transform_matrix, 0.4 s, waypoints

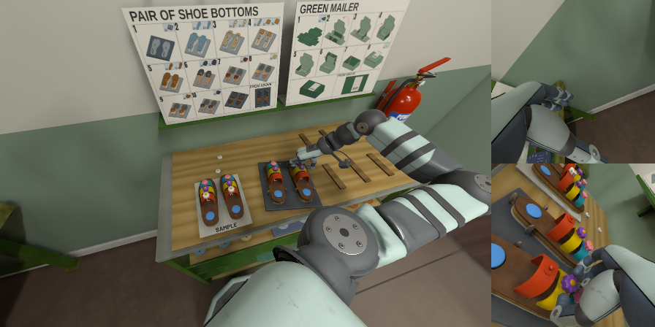R 273 -484 956, 2 -2 -100, 78 63 0, 19, tips 14 17 91, 14 60 91, 5 37 56, -9 34 50. L 448 356 1106, 0 0 -100, -100 0 0, 81, tips 13 10 103, 18 -89 104, 3 -89 105, -11 -90 102. Base. Head -41 49. Camera 111 -53 1454, 49 -43 -76, -66 -75 0
right matrix: -0.626 0.780 0.015 0.273 0.780 0.626 -0.016 -0.484 -0.022 0.002 -1.000 0.956; gripper: 0.019; thumb: 0.014 0.017 0.091; index: 0.014 0.060 0.091; middle: 0.005 0.037 0.056; ring: -0.009 0.034 0.050
left matrix: 0.000 -1.000 -0.002 0.448 -1.000 0.000 0.000 0.356 0.000 0.002 -1.000 1.106; gripper: 0.081; thumb: 0.013 0.010 0.103; index: 0.018 -0.089 0.104; middle: 0.003 -0.089 0.105; ring: -0.011 -0.090 0.102
base: 0.000 0.000 0.000
head: -0.719 0.859

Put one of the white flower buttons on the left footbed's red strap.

right matrix: -0.625 0.780 0.016 0.273 0.780 0.626 -0.016 -0.484 -0.022 0.002 -1.000 0.964; thumb: 0.014 0.018 0.091; index: 0.014 0.061 0.092; middle: 0.005 0.037 0.061; ring: -0.009 0.034 0.055
left matrix: 0.000 -1.000 -0.002 0.448 -1.000 0.000 -0.001 0.356 0.001 0.002 -1.000 1.106
